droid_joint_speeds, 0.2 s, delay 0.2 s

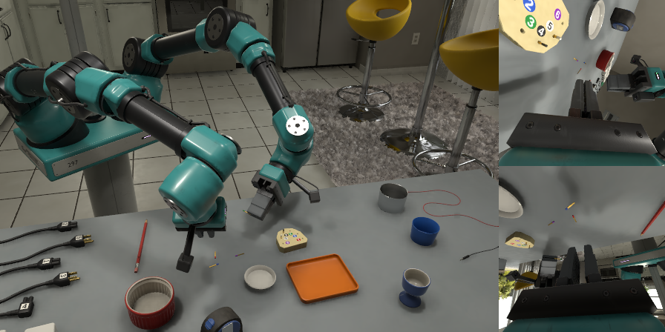R joints -7 70 36 6 92 54, 779 -128 898, -33 39 -86, -71 -70 -4, 12. L joints -5 64 60 49 52 -14, 789 11 868, 16 -84 -52, 14 -50 85, 1. Camera 1306 -514 1451, -61 59 -53, 69 72 1

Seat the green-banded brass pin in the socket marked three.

[-0.19, -0.08, 0.17, -0.06, -0.48, -0.97, 0.87, 0.12, -0.09, 0.28, 0.64, -0.27, 0.60, 1.00]
